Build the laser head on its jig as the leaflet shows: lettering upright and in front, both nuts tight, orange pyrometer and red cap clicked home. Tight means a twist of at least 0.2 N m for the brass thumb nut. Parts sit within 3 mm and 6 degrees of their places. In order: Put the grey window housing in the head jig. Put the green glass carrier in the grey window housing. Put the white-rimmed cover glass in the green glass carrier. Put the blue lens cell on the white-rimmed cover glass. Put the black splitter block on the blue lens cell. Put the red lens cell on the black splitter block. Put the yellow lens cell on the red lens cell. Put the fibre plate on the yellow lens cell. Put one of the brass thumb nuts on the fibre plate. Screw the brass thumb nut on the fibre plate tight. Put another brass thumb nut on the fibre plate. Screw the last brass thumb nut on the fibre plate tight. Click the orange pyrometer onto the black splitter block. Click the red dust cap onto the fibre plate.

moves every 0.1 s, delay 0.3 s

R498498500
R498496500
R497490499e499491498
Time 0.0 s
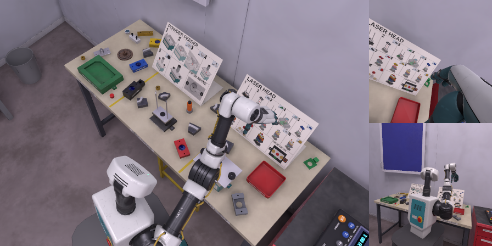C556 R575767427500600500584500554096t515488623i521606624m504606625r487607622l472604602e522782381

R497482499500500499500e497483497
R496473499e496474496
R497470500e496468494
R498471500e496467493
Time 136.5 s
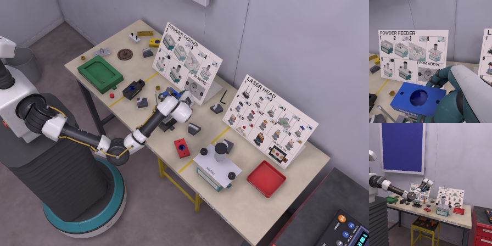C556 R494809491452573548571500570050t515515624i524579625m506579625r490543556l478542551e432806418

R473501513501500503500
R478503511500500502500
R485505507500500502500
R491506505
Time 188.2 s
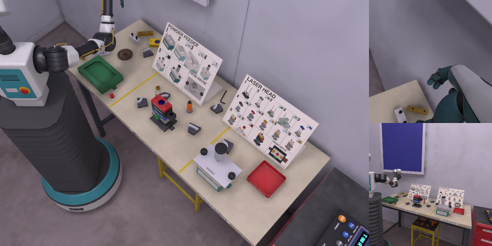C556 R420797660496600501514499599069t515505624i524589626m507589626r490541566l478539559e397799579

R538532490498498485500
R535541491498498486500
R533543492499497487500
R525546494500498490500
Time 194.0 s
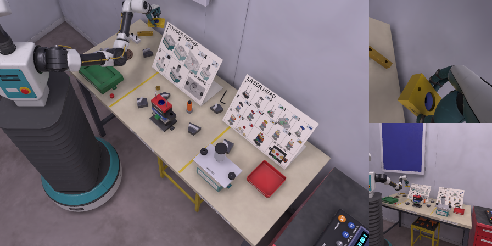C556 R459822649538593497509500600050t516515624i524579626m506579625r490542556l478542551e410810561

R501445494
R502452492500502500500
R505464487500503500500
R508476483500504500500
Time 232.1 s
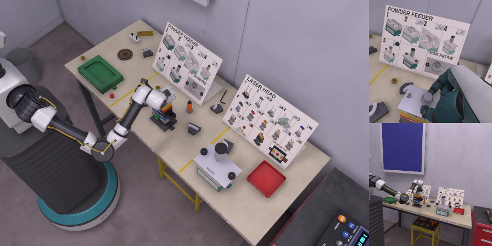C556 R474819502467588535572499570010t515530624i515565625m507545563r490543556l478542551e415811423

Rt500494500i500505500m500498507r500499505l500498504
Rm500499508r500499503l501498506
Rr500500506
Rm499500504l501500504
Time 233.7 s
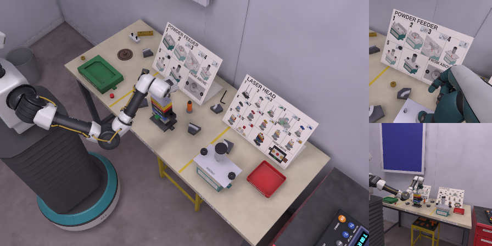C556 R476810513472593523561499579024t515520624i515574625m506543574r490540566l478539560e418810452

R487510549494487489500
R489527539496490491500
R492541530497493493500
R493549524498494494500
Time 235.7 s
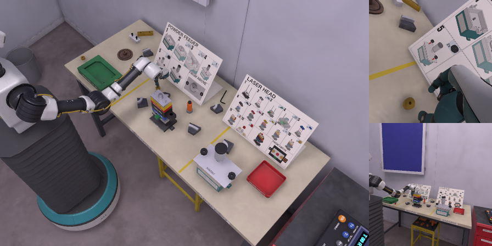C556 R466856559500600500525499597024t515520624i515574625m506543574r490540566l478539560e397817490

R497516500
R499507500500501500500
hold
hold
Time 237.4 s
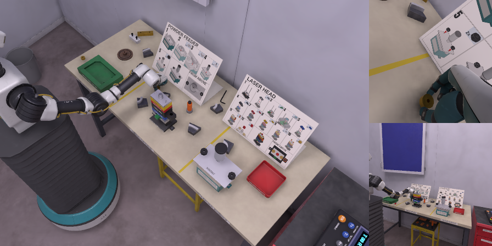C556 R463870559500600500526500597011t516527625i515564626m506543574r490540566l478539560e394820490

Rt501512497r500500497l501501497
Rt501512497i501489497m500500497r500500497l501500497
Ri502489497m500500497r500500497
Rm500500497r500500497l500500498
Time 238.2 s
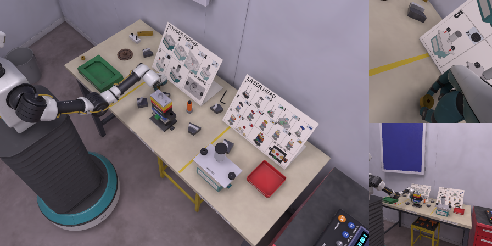C556 R463871559500600500526500597010t515528624i516563625m506544568r490540560l479539555e394820490

R499461500m500500497l500501498
R498452500
R498446500m500501498r499501499l500501499
R499445499
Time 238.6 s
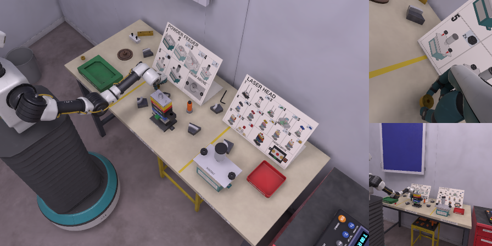C556 R463866559500600500526500596010t515528624i516563625m506544566r490541558l479540553e394820490

R501445495500502500500
R504447489500504500500t502512497r500502499
R509458480500508501500
R513468472500511501500
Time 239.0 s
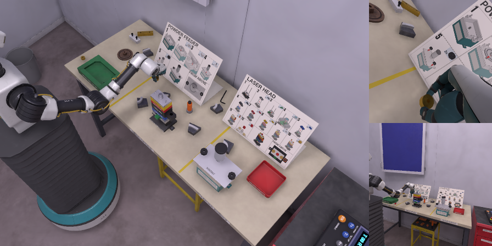C556 R463847559500600500526500596011t515528624i516563625m506544563r490542557l478541551e396817492

R513478470499511500500
R511483475499510500500
R506490486
R501495495500502500500
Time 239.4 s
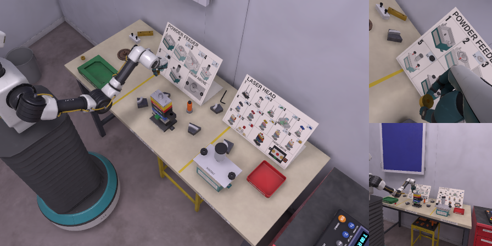C556 R468828550500600501538499593011t516528624i516563625m506545563r490543556l478541551e401815488

hold
hold
hold
B496502500
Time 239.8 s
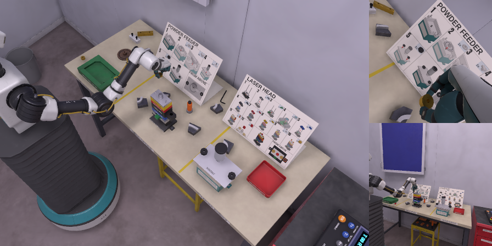C556 R471825545500600500544500590011t516528624i516563625m506545563r490543556l478541551e403814486

B486509499
B474516499
B467521499
B468521499
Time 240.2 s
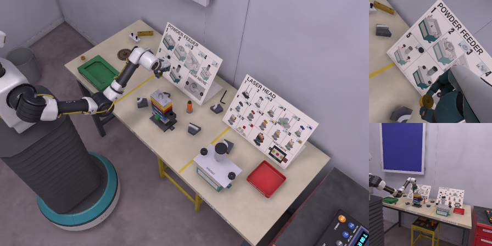C556 R470826545500600500544500590011t516528624i516563625m506545563r490543556l478541551e402815486

B476515499
B489507500
hold
hold
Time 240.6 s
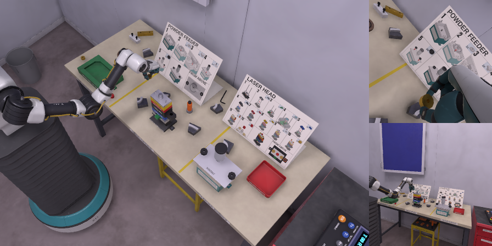C556 R452824541501600500544499590011t516528624i516563625m506545563r490543556l478541551e384815482

hold
hold
hold
hold
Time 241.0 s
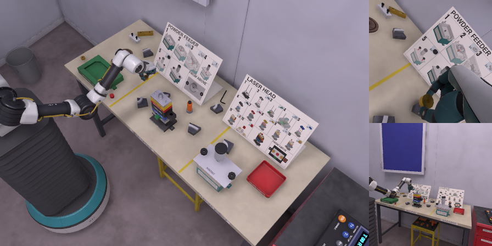C556 R454826541499600500544500590011t516528624i516563625m506545563r490543556l478541551e385814482

hold
hold
hold
hold
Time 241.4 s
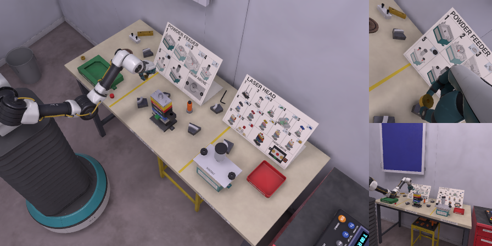C556 R452825541500600500544500590011t516528624i516563625m506545563r490543556l478541551e384815482

R503490487500505500500
R510482474500510499500
R516476464500514499500
R518474461500516500500
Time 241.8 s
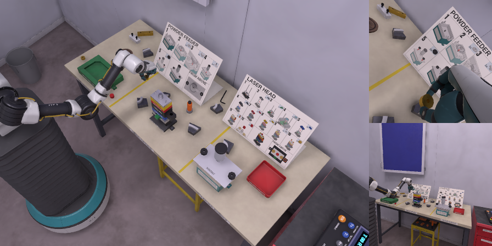C556 R453826541500600500544500590011t516528624i516563625m506545563r490543556l478541551e384815482

R518473460500516500500
R517472461500516500500
R515474464500515500500
R514477468499513500500
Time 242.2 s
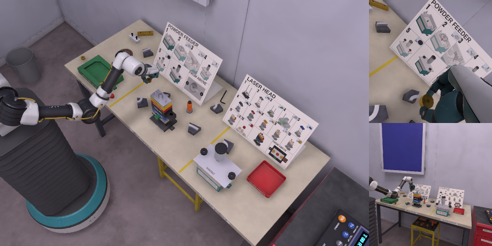C556 R459818528500600500559500581011t516528624i516563625m506545563r490543556l478541551e389814475

R511481473499511500500
R509485478499509500500
R505490487
hold
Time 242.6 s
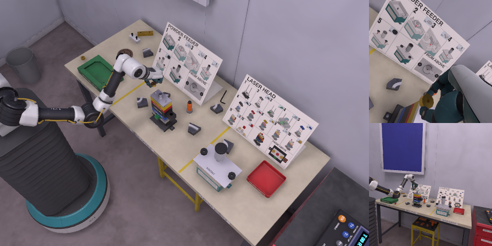C556 R466808514500600500575500567011t516528624i516563625m506545563r490543556l478541551e395811468

hold
hold
hold
R496510504
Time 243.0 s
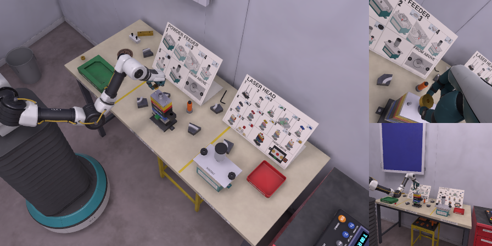C556 R469805508500600500580500560011t516528624i516563625m506545563r490543556l478541551e397809465

R494521507501500500500
R493524507
R495518504
R497509502
hold
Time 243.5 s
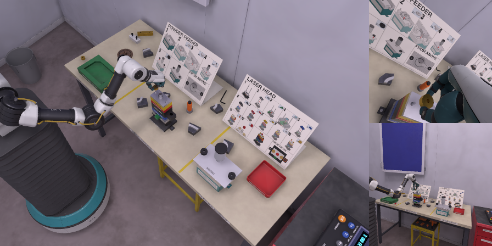C556 R468809509500600500580500560011t516528624i516563625m506545563r490543556l478541551e395811465

R498498500
hold
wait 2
R499498500
R499499500
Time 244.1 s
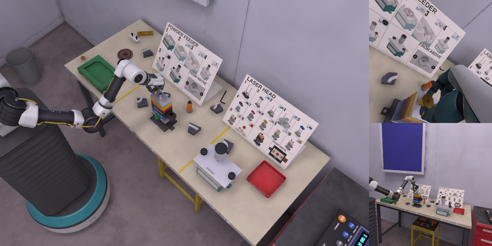C556 R467815510500600500580500561011t516528624i516563625m506545563r490543556l478541551e393815464

R499501500
R498502500
R498503500
R498502500
R498503500
R498502500
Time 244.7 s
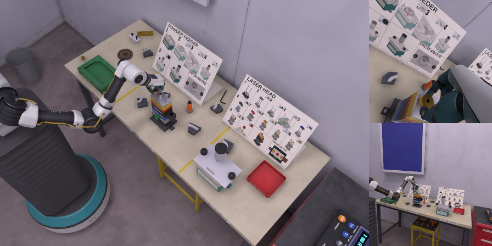C556 R467816510500600500580500561011t516528624i516563625m506545563r490543556l478541551e393815464

R499501500
hold
hold
Rt501511497m500500501
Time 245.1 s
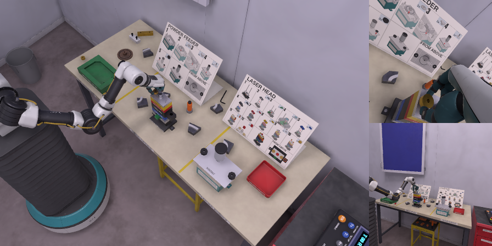C556 R467818510500600500580500561010t516528624i516563626m506545563r490543556l478541551e393816463

Rt500500499i500500499m500500502r500499501l500500501
Rt500495500i500505500m500500503r500499502l500499502
R498499500t496496500i504504500r500499503
R498499500t490499500i510501500m500500502l501499502
Rt486504500i514496500m500500502r500500502l501500502
Rt486507500i512493500
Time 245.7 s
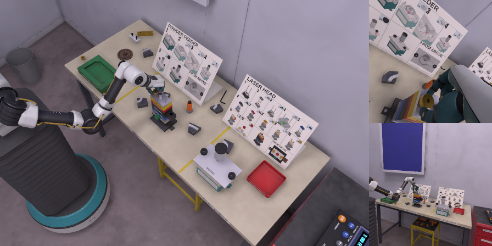C556 R467818510500600500580500561014t516526624i516566625m506545565r490542557l478541552e393816463

Rt494508500i506492500m500500502r500500501
Rt502511500i498490499r500500501l500500501
Rt509513499i493487497
Rt511509500m500500501r500500501l500500501
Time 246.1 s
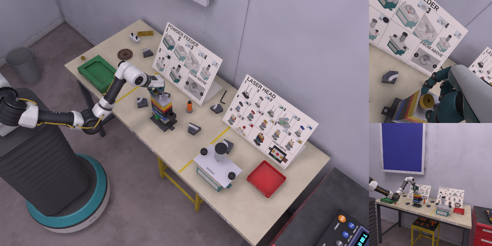C556 R467818510500600500580500561008t500530624i531561626m506545568r490542560l479541555e392816463

hold
Rt511507499i495491497
Rt511508498i493491496
Rt512508497
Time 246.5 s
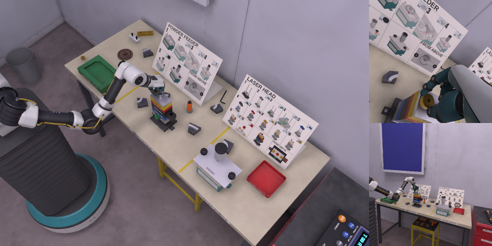C556 R467818510500600500580500561002t503534625i529558626m506544569r490542561l478540555e393816463

Rt512509496i492491495r500500501
Rt512511496i493490495m500500501
Rt512512496l501500501
Rt510513496i497488496
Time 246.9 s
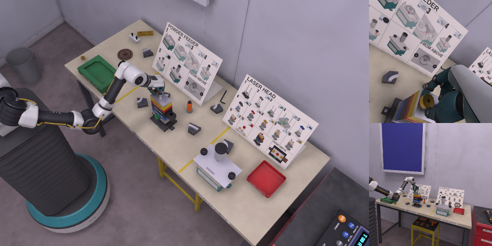C556 R467818510500600500580500561007t507530624i523561626m506545569r490542561l478541556e393816463

Rt505500500i497500500
Rt503498500i498502500
Rt502496500i499504500
Rt499497500i501503500
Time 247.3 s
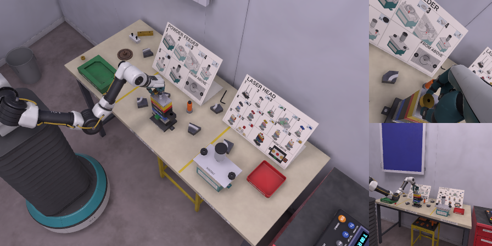C556 R467818510500600500580500561011t515528624i516563626m506544570r490542562l479540556e393816463

Rt493498500i507502500
Rt486503500i513498500
Rt484507500i515494500
Rt489508500i510492500
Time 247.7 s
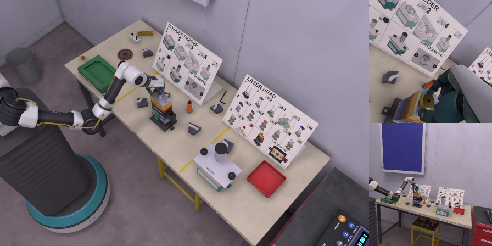C556 R467818510500600500580500561016t517524625i516567626m506545570r490542562l479540556e392816463

Rt499510499i502490499
Rt507512499i495488497
Rt510513498i492487496
Rt510508499i493490497
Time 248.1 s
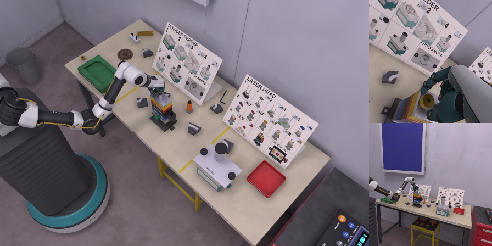C556 R467818510500600500580500561007t500530625i531561626m506545570r490542562l479540556e392816463

Rt511507499i494491497
Rt511507498i494491496
Rt512508498i494491496
Rt512509497i493490495
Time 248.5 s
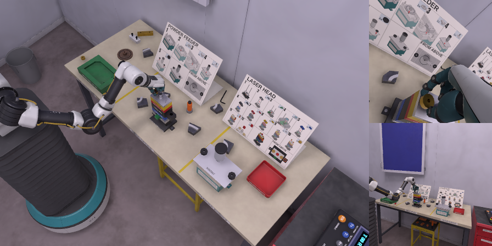C556 R467818510500600500580500560003t503534624i528558626m506545570r490542562l479540556e392816463

Rt513511497i494490496
Rt512512496i494489496
Rt511513496i495488496
Rt510514496i497487496
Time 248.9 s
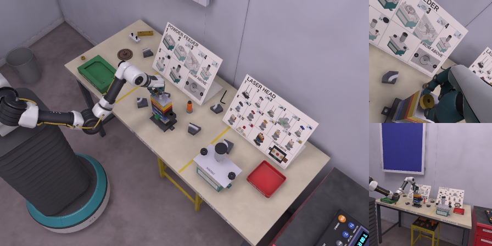C556 R467818510500600500580500561008t507530625i523562626m506545570r490542562l479540556e393816463

Rt505500500i498501500
Rt503497500i499504500
Rt501496499
Rt495498499i504502499
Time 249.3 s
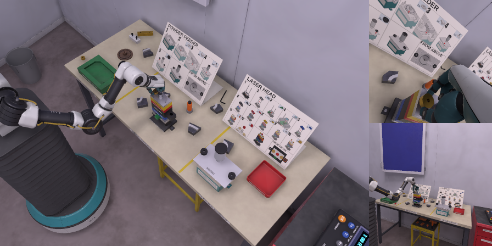C556 R467818510500600500580500560012t516527625i515564626m506545570r490542562l479540556e393816463

Rt488501500i511499500
Rt484505500i515495500
Rt486507500i513493500
Rt494509500i505492499
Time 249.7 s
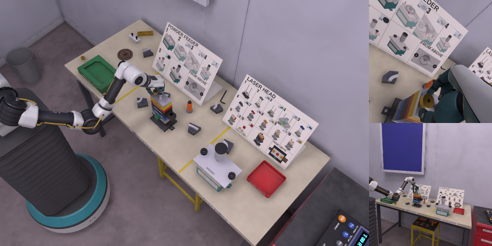C556 R467818510500600500580500561017t515524624i517567626m506545570r490542562l479540556e392816463

Rt504511499i498489498
Rt510513499i493487497
Rt511508499
Rt511507499
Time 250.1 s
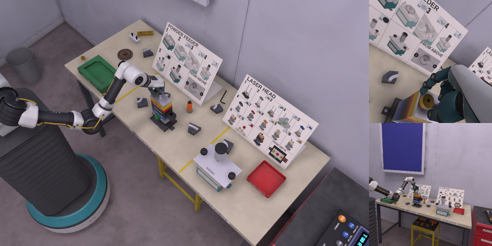C556 R467818510500600500580500561005t500532624i531560625m506545570r490542562l479540556e392816463

Rt511508499i493491496
Rt512508498
Rt512509497i493491495
Rt512510496i493490495
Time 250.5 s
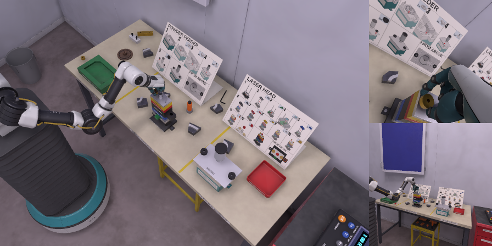C556 R467818510500600500580500561004t504533624i529558626m506545570r490542562l479540556e393816463

Rt511511496i493489495
Rt510512496i494488496
Rt509513496
Rt504500500i498500500
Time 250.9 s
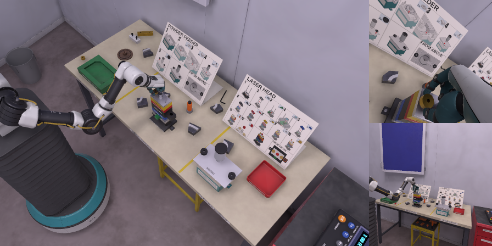C556 R467818510500600500580500561010t511529624i520563626m506545570r490542562l479540556e392816463

Rt502497500i499503500
Rt501495500i499504500
Rt498497500i502503500
Rt491499500i508501500
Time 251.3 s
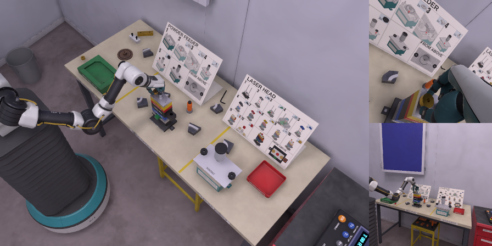C556 R467818510500600500580500561013t517527624i515565626m506545570r490542562l479540556e392816463

Rt485504500i514497500
Rt484507500i514493500
Rt491508500i509492500
Rt500510499i500490498
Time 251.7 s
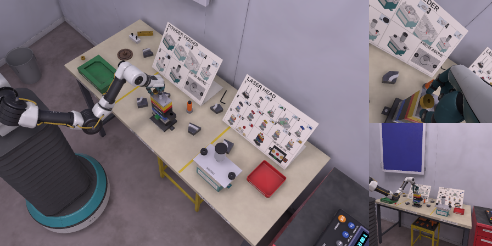C556 R467818510500600500580500561016t509525625i523567626m506545570r490542562l479540556e392816463

Rt508513499i494488497
Rt510513498i492487496
Rt510507499i494491497
Rt511507499
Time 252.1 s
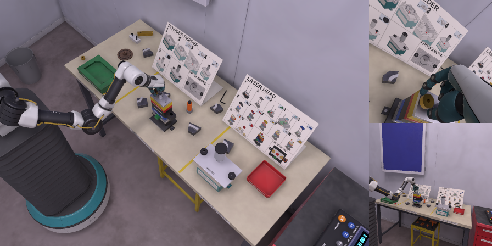C556 R467818510500600500580500561002t502534624i530557625m506545570r490542562l479540556e392816463

Rt512507498i494491496
Rt512508498i493491496
Rt513509497i493491496
Rt512510497i493490496
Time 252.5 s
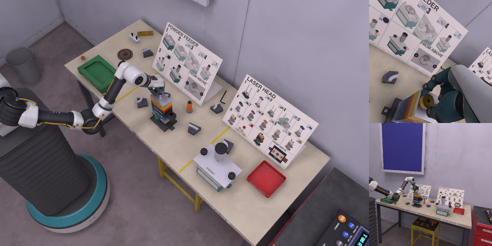C556 R467818510500600500580500561003t504533624i528558626m506545570r490542562l479540556e393816463

Rt512512496
Ri496488496
Rt508514496
Rt503499500i498502500
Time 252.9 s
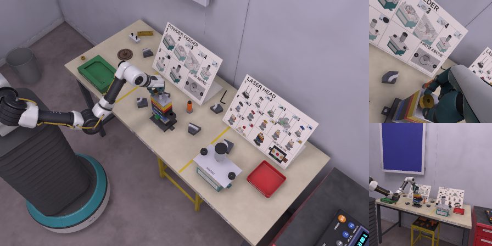C556 R467818510500600500580500561010t512528625i518563626m506545570r490542562l479540556e393816463

Rt502496500i499505500
Rt500496500i500505500
Rt494498499i506502499
Rt487502500i512498500
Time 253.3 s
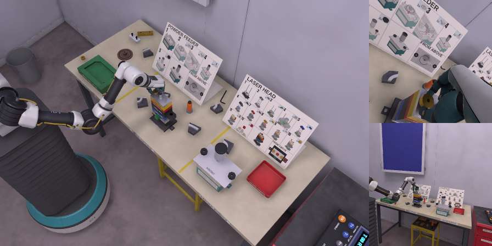C556 R467818510500600500580500561013t517526625i515565626m506545570r490542562l479540556e392816463

Rt484506500i515494500
Rt488508500i511493500
Rt496509499i503491499
Rt505512499i496489498
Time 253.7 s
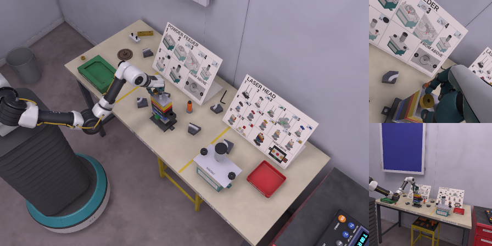C556 R467818510500600500580500561014t506526625i526565626m506545570r490542562l479540556e392816463

Rt510513498i493487496
Rt511508499i494490497
Rt511508499
Ri494491496
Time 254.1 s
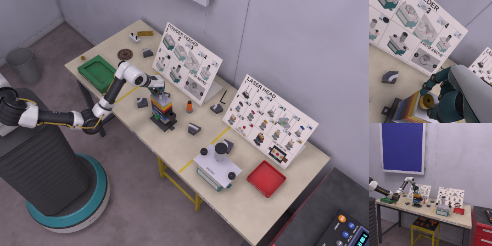C556 R467818510500600500580500560003t502534624i529558626m506545570r490542562l479540556e392816463

Rt511508498i493491496
Rt512509497i492490496
Rt513510497i493490496
Rt513511496i494489496
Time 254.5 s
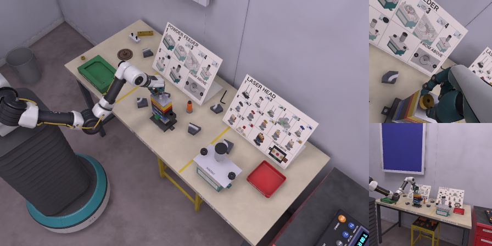C556 R467818510500600500580500561004t504533625i527559626m506545570r490542562l479540556e393816463

Rt512513496i495488496
Rt510514496
Rt505500500i498500500
Rt503497500i500503500
